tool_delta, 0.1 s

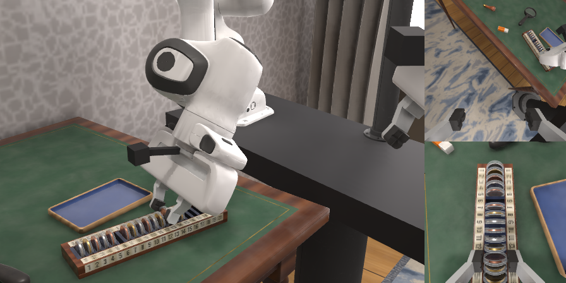R -75 392 668, -45 83 -32, -58 0 81, 31. L 189 182 398, -59 81 3, -12 -13 98, 80. Camera 435, 0 38 92, 100 0 0

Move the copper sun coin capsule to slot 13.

R497500504500500500494
